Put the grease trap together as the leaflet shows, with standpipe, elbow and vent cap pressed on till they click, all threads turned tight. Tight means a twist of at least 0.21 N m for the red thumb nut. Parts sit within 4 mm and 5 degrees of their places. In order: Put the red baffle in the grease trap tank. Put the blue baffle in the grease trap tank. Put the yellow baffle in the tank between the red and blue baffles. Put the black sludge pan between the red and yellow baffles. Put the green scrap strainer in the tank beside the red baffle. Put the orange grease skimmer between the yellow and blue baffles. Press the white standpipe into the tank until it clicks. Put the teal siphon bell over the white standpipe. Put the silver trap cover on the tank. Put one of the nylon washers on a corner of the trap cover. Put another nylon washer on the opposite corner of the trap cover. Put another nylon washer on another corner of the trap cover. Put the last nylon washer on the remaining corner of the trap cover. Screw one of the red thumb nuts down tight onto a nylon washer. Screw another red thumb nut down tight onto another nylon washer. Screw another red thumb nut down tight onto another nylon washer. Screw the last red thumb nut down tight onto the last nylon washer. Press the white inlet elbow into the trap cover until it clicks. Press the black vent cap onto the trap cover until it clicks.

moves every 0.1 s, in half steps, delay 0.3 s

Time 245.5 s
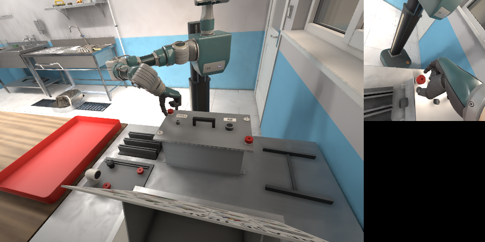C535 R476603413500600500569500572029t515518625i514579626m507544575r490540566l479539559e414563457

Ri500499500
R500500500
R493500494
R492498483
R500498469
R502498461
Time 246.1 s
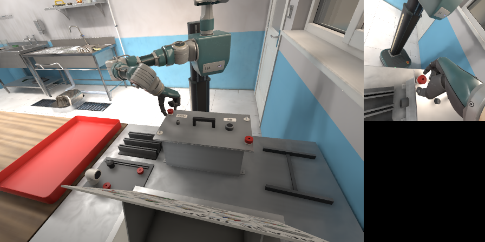C535 R475603413500600500569500572027t515518625i515576625m507544575r490540566l479539559e413563457

R490500462e510500480
R471500476i501497500
R459498497i501497500
R462498518
R473500536
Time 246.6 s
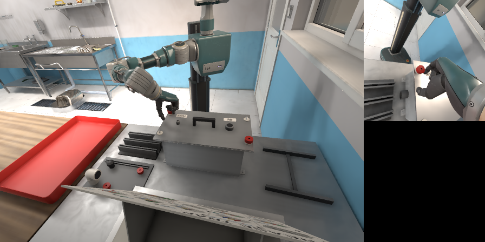C535 R473603405500600500569500572028t515518625i514577625m507544575r490540566l479539559e416564452

R492500545
R515500544i500505501
R535500532i500506501
R546500513i499508501
R546500490i499508500
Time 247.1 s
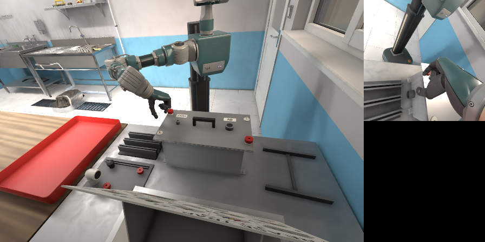C535 R466602410500600500570500572024t515518625i516570625m507543575r490540566l479539559e413562459

R536500466i498507500
R514500458i498501500
R489500464
R471498477i499497500
R462498496i500497500
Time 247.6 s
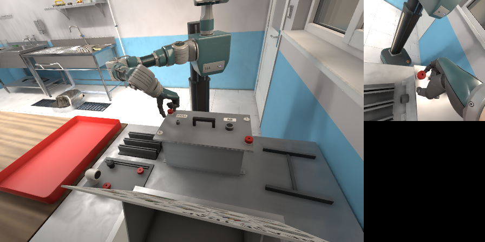C535 R475603409500600500569500572029t515518625i515579626m507544575r490540566l479539559e415563455

R462498517i501495500
R473500536i502496500
R491500547
R514500545i501504500
R535500532i501506500
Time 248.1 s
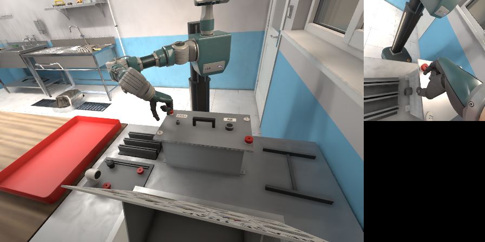C535 R468602405500600500570500572026t515518625i514573625m507543574r490540566l479539559e415563454

R549500511i500507500
R546500490i499508500
R538498467i498508501
R519500455i497503500
R491500458i498499500
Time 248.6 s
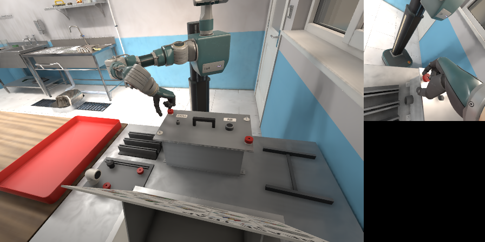C535 R472603413500600500569500572026t515518625i518573625m507544575r490540566l479539559e412562459

R468500474i499497500
R457498497i500497500
R462498518
R473498538i502498500
R491500549
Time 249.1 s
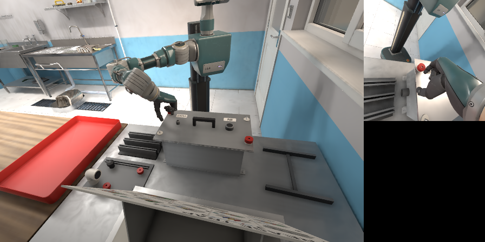C535 R471603404500600500569500572028t515518625i514578625m507544575r490540566l479539559e416565452

R516500548i501504501
R535500532i500504501
R547500511i500504501
R545500487i499505500
R539500465i498510501e519506460
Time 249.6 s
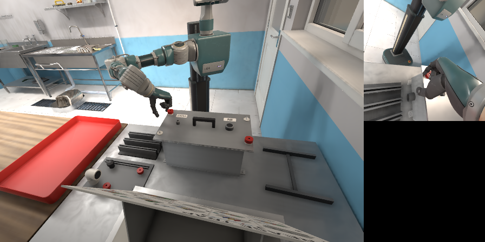C535 R468603413500600500570500572026t515518625i516573625m507544575r490540566l479539559e412562460

R526500451i496511501
R507500446i494506500
R478502461i496496499
R455500490i498496499
R453498518i500495500
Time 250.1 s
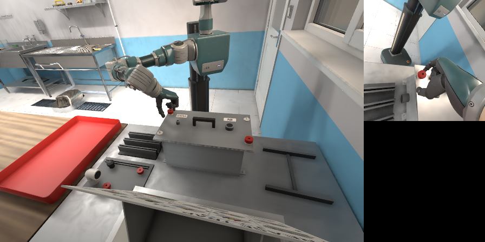C535 R475602408500600500569500573030t515518625i517582626m507544575r490540566l479539559e415564454

R470498540i501496500
R490500553
R515500550
R537500533i500505501
R549500509i500504500
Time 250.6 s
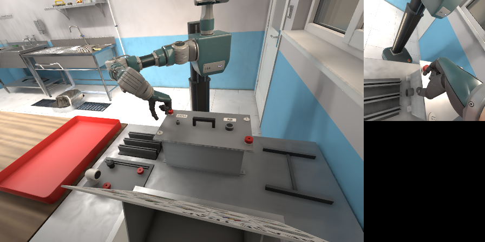C535 R466603408500600500570500572025t515518625i515571625m507543574r490540566l479539559e414563456

R548498499
R541498501i498513501
R537498502i495517502
Ri494522503
Ri497505500
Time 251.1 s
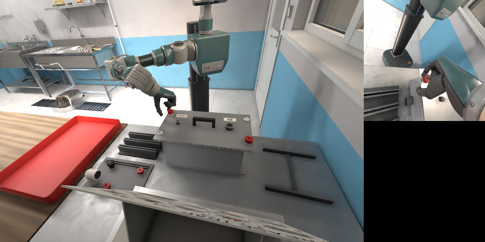C535 R471603414499600500569501572020t515518625i519562623m507544575r490540566l479539559e413562458

R495500503i500497500
Ri501494500
R499498504
hold
Rt500505500i501495500
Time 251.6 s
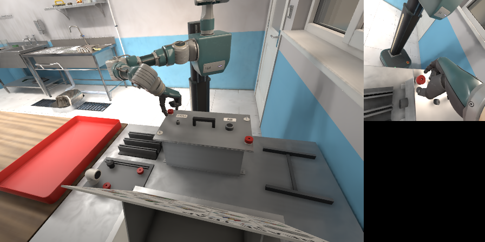C535 R476603414500600500569500572029t515518625i514579625m507544575r490540566l479539559e414563457

Ri500494500
Ri500494500
Rt500504500i500494500
Rt500504500i500494500
Rt500504500i500494500
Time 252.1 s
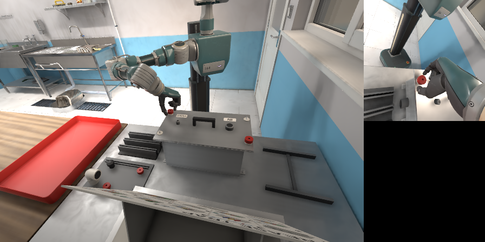C535 R476603414500600500569500572021t515522625i515572626m507544575r490540566l479539559e413563457

Rt500505500i500494500
Rt500505500i500499500
Rt500505500
Rt500511497i502486496m500500499r500500499
Rt502523492i505472490m500500497r500500497l500500498
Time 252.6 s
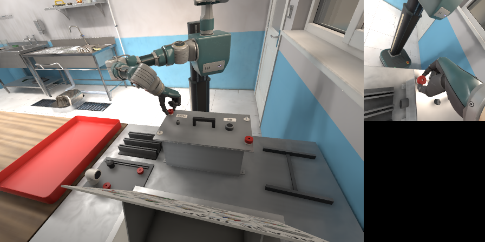C535 R476603414500600500569500572013t515527625i515566626m507544575r490540566l479539559e413563457

Rt504533485i507463482l501500497
R501498502500506500500t504532486m500500497r500500497
R499498504500520500500t503533485i502464482m500500497r500500497l501501497
R499498502500532500500t504533486i505465483m500500497r500500497
R502498501500538500500t507534486m500500497r500500497l500500498
R502498501500538500500m500500497r500500497l500500498
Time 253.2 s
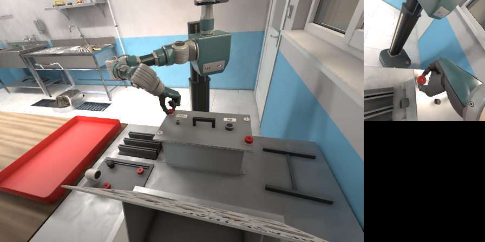C535 R476603414500600500572500570010t514529624i516563626m507544571r490540563l479539556e413563457

R502498499498538499500
R502496499498534499500t512534485m500500497r500501497l500501498
R502496501498524499500
R502496499500518500500t516534485m500500497
R502496499500516500500t518534485m500501498r499501499l500501499
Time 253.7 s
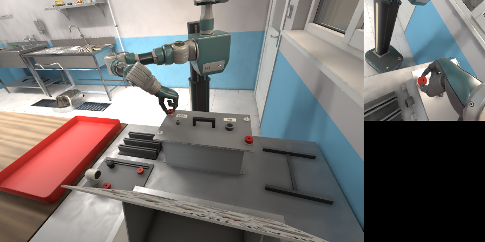C535 R476603415500600500590500544009t508529624i517563626m507544567r490540559l479540553e410560465

R501496498498516499500
R499496502498514499500
R500496508500514500500i506467484m500501499r500501499
R500496508500514500500
R500496506500514500500t516534485r500501499
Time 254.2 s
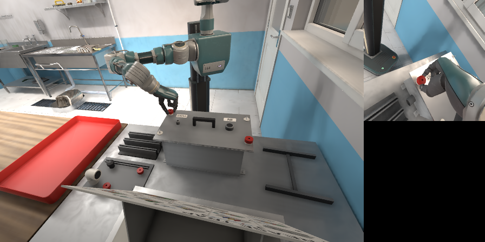C535 R476603413500600500595500531009t511530624i516562625m507545563r490542557l478541551e409559469

R501496504500512500500
R501496504500514500500t518534485i507468485
R501496504500514500500
R501496504499514502500
R501496504499514502500
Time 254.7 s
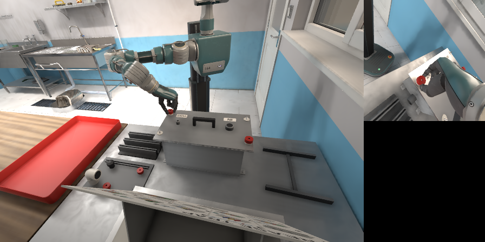C535 R476603413501600500598499521009t509530624i515562625m507545562r490543556l478541551e408557472

R500496506500514500500t519534484
R501496504500514500500
R501498502500498500500t520535484i506470486
hold
hold
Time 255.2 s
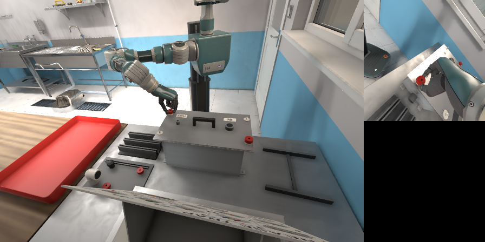C535 R476603413501600500599499511009t510530624i515561625m507545562r490543556l478541551e407556474

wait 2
R502500507t515527490i504476491
Rt506509498i501492498
Rt500499500i499500500
R502496509t499499500i497501500
R500480506t501499500i499502500
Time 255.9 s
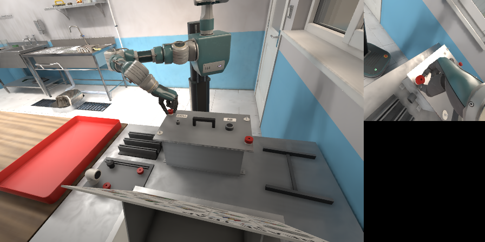C535 R477603412501600499599499513009t513529624i519562626m507545562r490543556l478541551e407557474

R499466502t502501500i499500500
R497462495500502500500t502498499i499502499
R488468482500506500500t502493500i499508499m500499505r500498503l500499503
R472476457500508500500t502493500m500500505r500498506
R454484435499510502500t502495501m500498507r500499505l501498506
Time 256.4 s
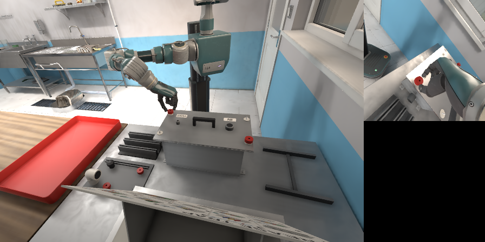C535 R476599413501600500599499512013t512527624i516564626m507545562r490543556l478541551e407557474

R443494420499512502500i500503500m499499507r500500503
R440498415500512500500t501500500r500500502l500500503
R440504415500512500500m500500504r500500502l500500502
R440508415499512502500m500500502r500500502l500500502
R440518415499514502500r500500502
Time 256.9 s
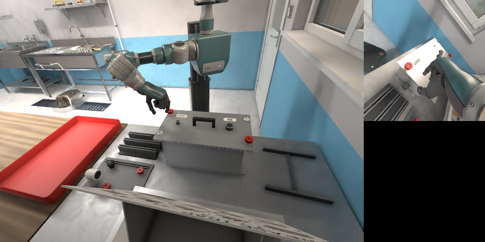C535 R466594398500600500600500504023t514520625i515573625m506543571r490541562l479539557e409559468

R442530418499514502500r500500502
R447550427498514501500
R455566436498516501500r500500502
R464584451499516502500r500499501
R473594462499516504500e517520476
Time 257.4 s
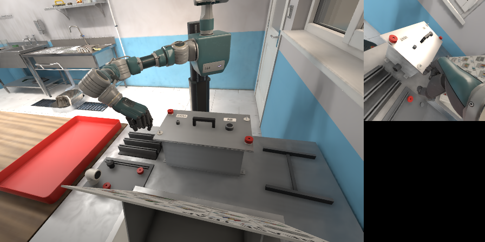C535 R451599375501600501600499492023t515521624i515573625m506543574r490541565l478539559e415564454

R482600474499514504500
R488596484498512501500
R495584495498510499500
R498566499498508501500
R499546502
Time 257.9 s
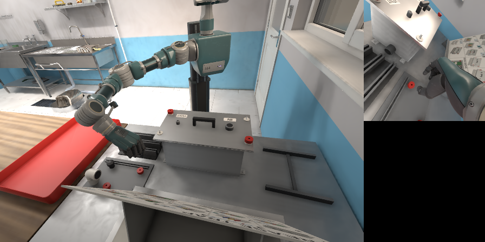C535 R443623364500600501598501479023t515521624i515573625m506543574r490540566l478539559e420569447

R501532502
R503518503500500500500
hold
R501498502
hold
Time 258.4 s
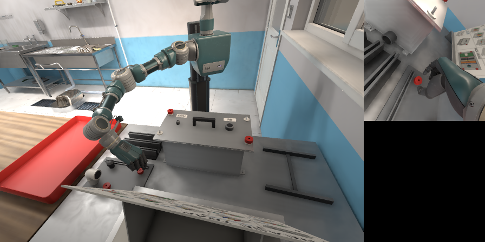C535 R442637363499600500597501475023t515521624i515573625m506543574r490540566l478539559e421574446

R501498502
R503508503
R503520503t501502500i500498500
R501526502t501504500i500496500
R501524502498500499500
Rt500504500i500496500
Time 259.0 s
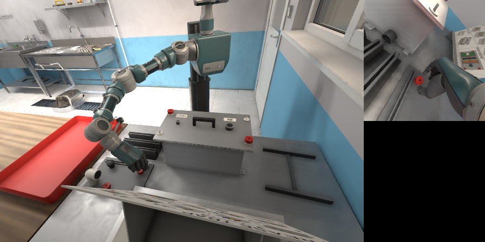C535 R442639363500600500597501475023t515521624i515573625m506543574r490540566l478539559e421575446

Rt500503500i500496500
R501498504t500503500i500496500
Rt500503500i500496500
Rt500504500i500496500
Rt500502500i500498500
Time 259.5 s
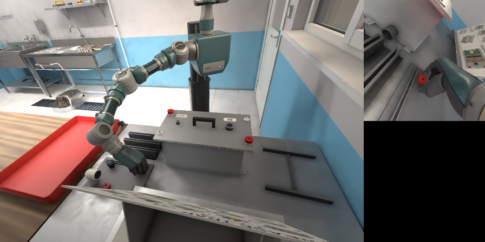C535 R442643363500600500597500475015t515526624i515568625m506543574r490540566l478539559e422577446

Rt500506498i500494498m500500498r500501498l501500498
Rm500500497r500500497
R503496503t500508498i501491498m500500497l501500497
R503484503m500500497r500500497
R501468502t500509499m500500497r500500497l500500498
R501442502500498500500t501509498m500500497l500500498
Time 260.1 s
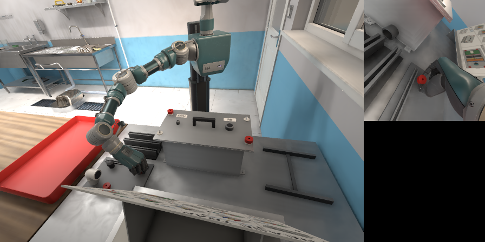C535 R442643363500600500597500475012t515528624i515566625m506543572r490540564l479539557e422577446

R501420502500496500500m500500497r500500497l500501498
R507400504500496500500e494468498
R513392506500494500500t501508498m500500497r500501497l500501498e496466499
R525390509500494500500
R536394512500494500500
